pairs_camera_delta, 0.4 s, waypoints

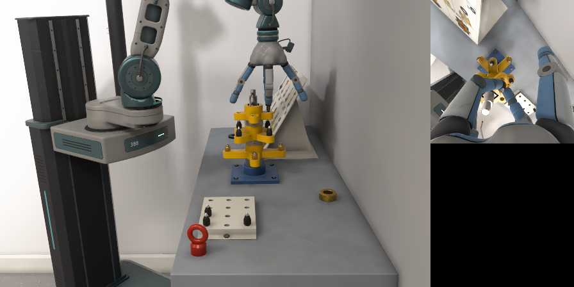R 152 -131 1260, 4 96 29, -6 29 -95, 7, tips 0 -12 157, 100 0 155, 0 14 157, -100 0 155. Base. Camera 482, -4 -96 -29

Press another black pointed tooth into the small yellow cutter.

position x=+0 y=+21 z=+6 grip=-7 thumb thumb_x=+0 thumb_y=+17 thumb_z=-11 index index_x=+0 index_y=+0 index_z=+0 middle middle_x=+0 middle_y=-28 middle_z=-19 ring ring_x=+0 ring_y=+0 ring_z=+0 | base forward=+0 left=+0 turn_left=+0.0
